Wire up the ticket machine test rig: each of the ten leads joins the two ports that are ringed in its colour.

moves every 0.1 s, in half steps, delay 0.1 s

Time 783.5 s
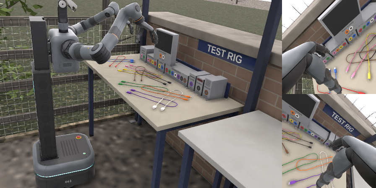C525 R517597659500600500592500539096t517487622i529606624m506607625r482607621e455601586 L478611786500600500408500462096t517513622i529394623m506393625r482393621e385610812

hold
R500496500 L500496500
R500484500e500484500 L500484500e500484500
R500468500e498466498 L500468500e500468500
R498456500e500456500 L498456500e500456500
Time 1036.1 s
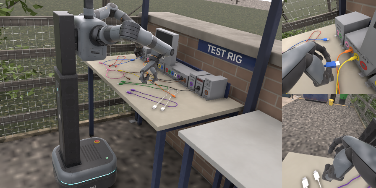C525 R526647605526588460405514471019t517522608i526570609m506544575r487540567e493566571 L519660774539591516553492415004t516469607i525442609m506455563r486457556e452570783

L558506430500488500500t503486493i499514491
L560512434500488500500t504484492i499516489
L563518437500488500500t504482491i499518488
L562526444500488502500t504480489i498520486
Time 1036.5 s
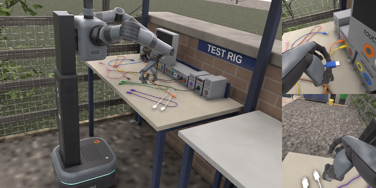C525 R526647605526588460405514471019t517522608i526570609m506544575r487540567e494566571 L533663760537591519561492421004t517468607i525442609m506455563r486457556e466577769

L561534456500488502500t504479488i498521485
L546544483500490500500
L529544507500492498500
L514536520
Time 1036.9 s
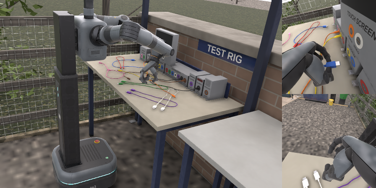C525 R526647604526588460405514471019t517522608i526570609m506544575r487540567e493566571 L543672754534591522567493426003t516468607i525442610m506455563r486457556e473589756

L506524519
L503512512t504480490i498519486
L500504504t504485492i499516489
Lt503489495i499512492m500499499r500500499
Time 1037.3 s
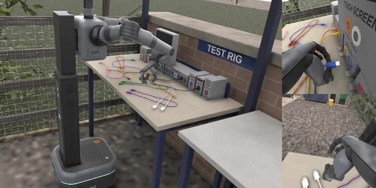C525 R526647605526588460405514471019t517522608i526570609m506544575r487540567e494566571 L544675757534591522567493426003t516468608i525442610m506455563r486457556e473591756

Lt503491496i499511494
Lr500500501
Lm500501501r500500501
L508500505
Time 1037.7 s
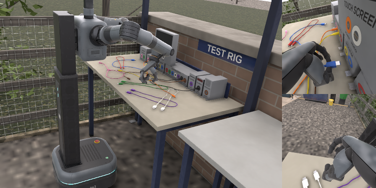C525 R526647605526588460405514471019t517522608i526570609m506544575r487540567e494566571 L544675757534591522567493426004t517469608i525442610m506454562r486457556e473591756

L515500510502500502500
L515500510
L515500508t502491496i499509494
L513500507
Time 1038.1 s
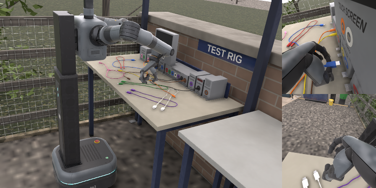C525 R526647605526588460405514471019t517522608i526570609m506544575r487540567e494566571 L547676759533591523567494426004t517469607i525442610m506455563r486457556e474593753

L511500507t502492496
L509500507
L507504507
L506506505
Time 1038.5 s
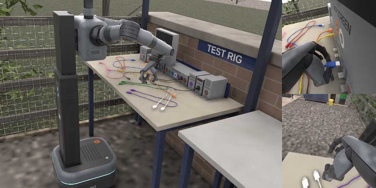C525 R526647605526588460405514471019t517522608i526570609m506544575r487540567e494566571 L549676760534591523567494426004t517469607i525442609m506455563r486457556e475594751

L504504504
hold
L502498502
L502496500
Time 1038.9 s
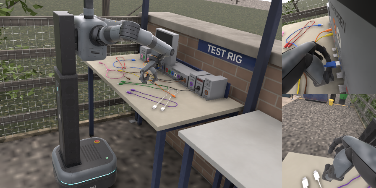C525 R526647605526588460405514471019t517522608i526570609m506544575r487540567e494566571 L550677761534591523567494426004t517469607i525442609m506455563r486457556e475595750

L502492498
L502492496
L502492496
L502494500496500498500
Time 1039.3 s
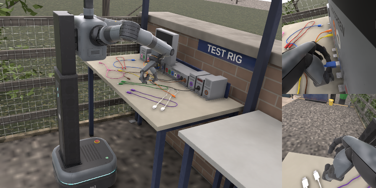C525 R526647605526588460405514471019t517522608i526570609m506544575r487540567e494566571 L551675761534591523567494426004t517469607i525442609m506455563r486457556e475594750

L502496502492500497500t502489496i499512494
L502500504492500497500t502487494i499513492
L504504504492500497500t503485494i499515491
L504508504500498502500t503483492i499517489
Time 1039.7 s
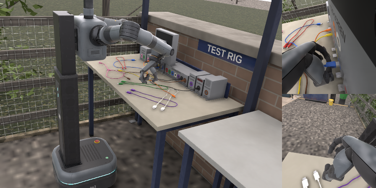C525 R526647605526588460405514471019t517522608i526570609m506544575r487540567e494566571 L551675761537591519566488426003t517468607i525442610m506455563r486457556e474593753

L504508502509498507500t503481491i498519487
L506506501513500509500t504480490
L506504499513500509500t504482491i499518488
L506500501502498504500t505480490i499520486
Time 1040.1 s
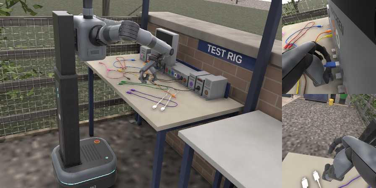C525 R525647604526588460406514471019t517522608i526570609m506544575r487540567e494566571 L551676761534591526567496426003t516468607i525442610m506455563r486457556e475595749

L504498502492498501500
L504496504492498501500
hold
L504498502
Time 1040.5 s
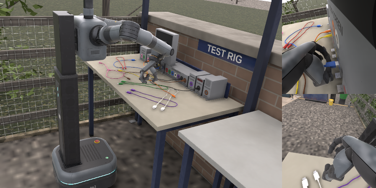C525 R525647605526588460405514471019t517522608i526570609m506544575r487540567e494566571 L551675761535590524567494426003t516468607i525442610m506455563r486457556e475595749

hold
hold
hold
hold
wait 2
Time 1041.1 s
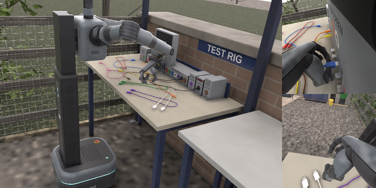C525 R526647605526588460405514471019t517522608i526570609m506544575r487540567e493566571 L551675761535590524567494426003t515468607i525442610m506455563r486457556e475595750

hold
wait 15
L504498502492498499500t505477488i498523484
L504496502487498495500t506475486i498524482
L506496503489498493500t506474485i498525481
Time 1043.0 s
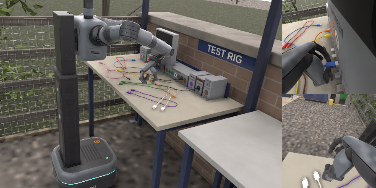C525 R526647604526588460405514471019t517522608i526570609m506544575r487540567e494566571 L552675761538590521567489426003t515468608i525442610m506455563r486457556e475593752

L508496501i498526480
L510496501506500501500
L508496501514500504500
L508498503515500508500
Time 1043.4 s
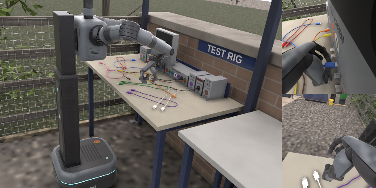C525 R526647605526588460405514471019t517522608i526570609m506544575r487540567e494566571 L552675762538589524567492426002t513467607i525442611m506455563r486457556e475594751

L508500503513500507500
L508502503
L510502503498498500500
L512502503488498497500
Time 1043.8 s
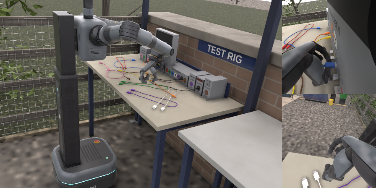C525 R525647605526588460405514471019t517522608i526570609m506544575r487540567e494566571 L553675762537588529567497426002t513466607i525442611m506455563r486457556e476596747

L512500503487500495500
L513498505492500499500
L513498505498498504500
L512498503500498504500
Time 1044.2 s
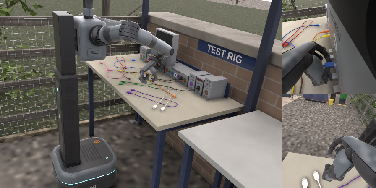C525 R525647605526588460406514471019t517522608i526570609m506544575r487540567e494566571 L553675762540588525566491426001t512466607i525442611m506455563r486457556e475595750

hold
hold
L510500503
hold
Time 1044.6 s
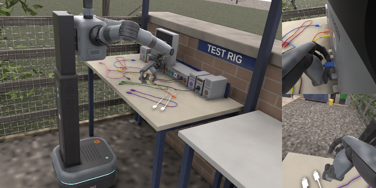C525 R525647605526588460405514471019t517522608i526570609m506544575r487540567e494566571 L554675763540588526566491426001t512466607i525442611m506455563r486457556e475595749

hold
hold
hold
hold
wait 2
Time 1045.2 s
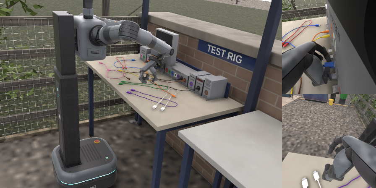C525 R525647605526588460405514471019t517522608i526570609m506544575r487540567e494566571 L554675763541588526566491425001t512466607i525442611m506455563r486457556e475595749

hold
hold
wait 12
L508500503491498505500
L510502503488498503500
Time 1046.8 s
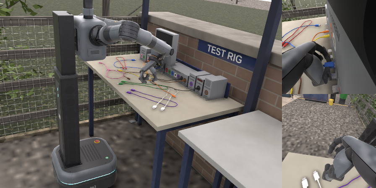C525 R525647605526588460405514471019t517522608i526570609m506544575r487540567e494566571 L554675763541588525566491425001t512466607i525441611m506455563r486457556e475594750

L510500501486498500500
L512500501
L512500501497498508500t509475484i498528478
L512498501507496513500
